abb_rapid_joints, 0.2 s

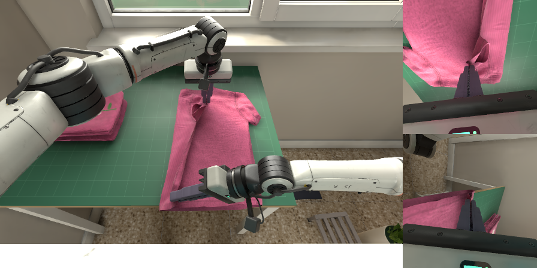R joints 54 42 -97 121 -118 24 -104, 288 66 795, 0 82 -57, 0 57 82, 3. L joints 79 -4 -86 47 67 -77 53, 619 -18 827, 24 0 -97, -1 100 0, 2. Torso joints 336. Base. Head 0 55. Camera 142 0 1294, 57 0 -82, 0 -100 0
T_ROB_R: MoveAbsJ [53.5,42.1,-96.6,120.8,-118.5,24.4,-103.8], vmax, fine, tool0;
T_ROB_R: g_MoveTo 2.5;
T_ROB_L: MoveAbsJ [78.9,-4.0,-85.7,46.6,67.5,-77.5,52.6], vmax, fine, tool0;
T_ROB_L: g_MoveTo 2.5;
Set_torso [336.3];
Set_base [0.0,0.0,0.0];
Set_head [-0.1,55.1];

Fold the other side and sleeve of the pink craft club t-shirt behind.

T_ROB_R: MoveAbsJ [53.4,42.2,-97.0,120.3,-118.1,23.8,-104.5], vmax, fine, tool0;
T_ROB_R: g_MoveTo 0.0;
T_ROB_L: MoveAbsJ [78.4,-5.0,-88.2,45.3,68.2,-75.0,53.2], vmax, fine, tool0;
T_ROB_L: g_MoveTo 0.0;
